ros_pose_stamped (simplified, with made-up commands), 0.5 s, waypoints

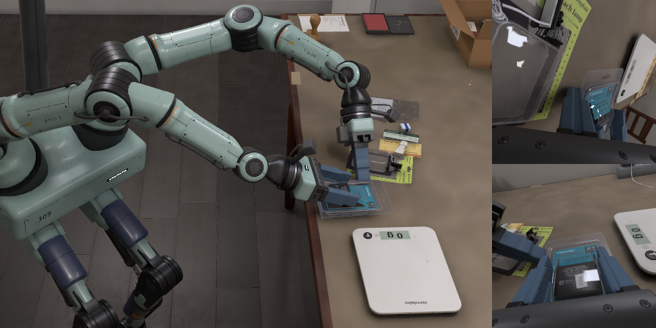R 516 308 45, 61 71 -35, 77 -64 3, 63. L 498 391 19, 55 -43 -72, 54 -48 69, 0. Camera 1145 -688 1034, -53 57 -63, 72 69 2
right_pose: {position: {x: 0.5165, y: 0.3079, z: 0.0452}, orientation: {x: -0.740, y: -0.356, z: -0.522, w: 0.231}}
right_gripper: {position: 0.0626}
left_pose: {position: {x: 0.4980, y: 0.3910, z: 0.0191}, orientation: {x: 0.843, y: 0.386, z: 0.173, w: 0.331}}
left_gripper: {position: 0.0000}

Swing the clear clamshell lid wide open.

right_pose: {position: {x: 0.4983, y: 0.3226, z: 0.0492}, orientation: {x: -0.731, y: -0.372, z: -0.509, w: 0.261}}
right_gripper: {position: 0.0546}
left_pose: {position: {x: 0.5070, y: 0.3798, z: 0.0240}, orientation: {x: 0.855, y: 0.340, z: 0.272, w: 0.282}}
left_gripper: {position: 0.0017}
